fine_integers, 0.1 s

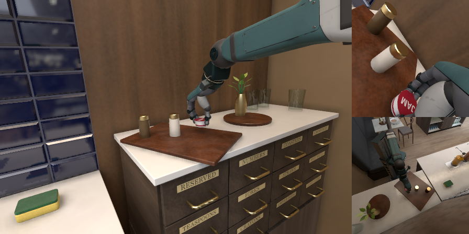R 436 -435 57, -10 -14 -98, 80 -60 0, 33, tips 15 22 124, 22 70 126, 4 70 125. Camera 355 189 228, 25 -94 -24, -97 -25 -5
43637,-43504,5721,27283,13730,-2405,3326,1517,2176,12409,2173,7035,12581,444,6969,12547

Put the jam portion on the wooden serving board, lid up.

43639,-43506,5213,27288,13711,-2418,1830,1615,3514,12129,2103,6035,12353,466,6519,12429
